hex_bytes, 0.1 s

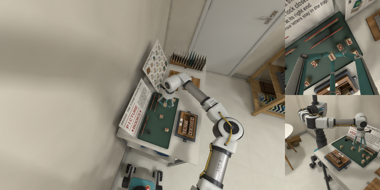R 182 863 473, 2 100 6, 99 -3 14, 25, tips 0 -20 199, 14 8 198, -17 11 199. Camera 935, 0 84 54, 100 0 0

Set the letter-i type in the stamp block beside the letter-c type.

7698AA7E38208277FBF12800800800800800800800800800
